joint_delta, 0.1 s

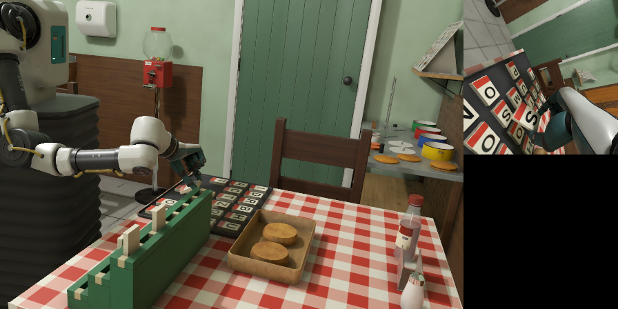R joints 21 22 80 -111 70 79, 546 -169 100, 53 10 -84, 10 98 18, 20, tips 15 21 125, 15 67 126, 6 45 63, -10 42 57, -22 41 51. Torso joints 340. Base. Camera 722 -1199 498, -8 95 -29, 99 10 7

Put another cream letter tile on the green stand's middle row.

R435598537643432411485t501519496i502483495m500500500r500500500l501499500 B500500500
